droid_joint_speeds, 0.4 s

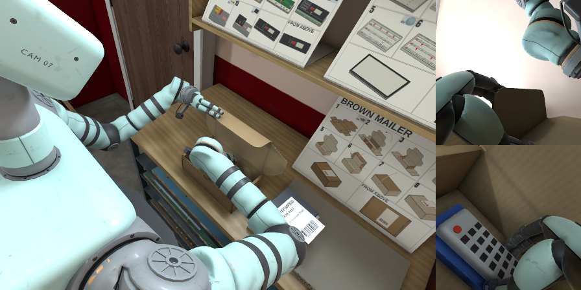R joints 57 25 -67 108 58 -115 121, 442 -3 880, 1 0 -100, 100 -1 1, 37, tips 13 14 104, 17 63 105, 4 64 105. L joints 32 19 -2 91 146 -91 -80, 477 73 1061, 35 -89 -29, 53 44 -72, 53, tips 12 -6 104, 18 -73 105, 4 -70 105. Torso joints 278. Base. Camera 43 -311 1536, 52 45 -72, 71 -70 7

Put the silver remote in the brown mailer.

[0.00, 0.00, 0.00, 0.00, 0.00, 0.00, 0.00, 0.73, 0.000, 0.000, 0.000, 0.000, 0.000, 0.000, 0.000, 0.000, 0.000, -0.08, 0.22, 0.12, 0.06, 0.14, 0.16, 0.39, 0.39, 0.000, 0.000, 0.000, -0.001, 0.008, 0.001, 0.000, 0.000, 0.000, 0.000, 0.000, 0.000, 0.000]
